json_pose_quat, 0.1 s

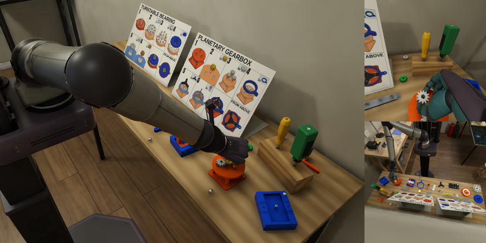R 491 -289 92, 29 37 -88, 78 -63 0, 15, tips 16 26 124, 15 68 125, 7 45 62, -10 43 56, -22 42 51. Base. Camera -17 -722 762, 44 62 -64, 82 -58 0
{"arm": {"position": [0.491, -0.289, 0.092], "rotation": [0.106, -0.876, -0.417, -0.218], "gripper": 0.015, "thumb": [0.016, 0.026, 0.124], "index": [0.015, 0.068, 0.125], "middle": [0.007, 0.045, 0.062], "ring": [-0.010, 0.043, 0.056], "little": [-0.022, 0.042, 0.051]}, "base": [0.000, 0.000, 0.000]}

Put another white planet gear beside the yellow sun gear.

{"arm": {"position": [0.492, -0.289, 0.085], "rotation": [0.107, -0.875, -0.420, -0.218], "gripper": 0.000, "thumb": [0.016, 0.033, 0.123], "index": [0.016, 0.061, 0.124], "little": [-0.021, 0.041, 0.051]}}
